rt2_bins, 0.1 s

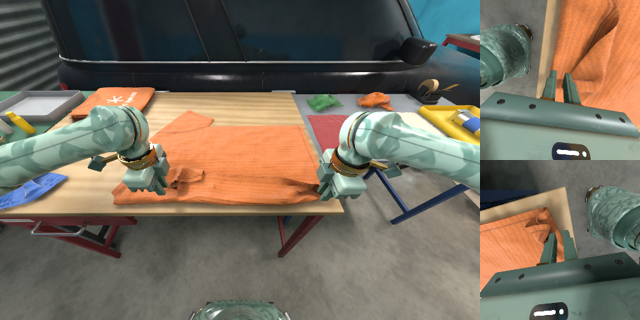R 419 -230 857, 0 0 -100, -100 1 0, 13. L 435 219 860, 1 0 -100, 100 1 1, 14. Base. Head 0 49. Camera 198 0 1249, 66 0 -75, 0 -100 0

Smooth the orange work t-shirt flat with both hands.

0 128 128 128 128 128 128 225 128 128 128 128 128 128 222 128 128 128 128 128
